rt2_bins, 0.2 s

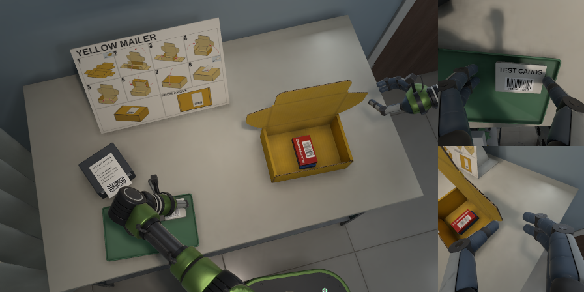R 654 -229 983, 51 57 -65, 74 -67 -1, 40, tips 0 -29 145, 12 28 147, -12 28 146. L 444 421 829, 13 0 -99, 2 -100 1, 109, tips 0 64 145, 12 -62 146, -12 -62 147. Base. Camera 158 316 2144, 33 -6 -94, -14 -99 1

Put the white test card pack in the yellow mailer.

0 128 128 128 128 128 128 174 128 128 128 128 128 128 128 128 128 128 124 125 128 128 128 35 128 128 128 128 128 128 128 128 128 128 128 128
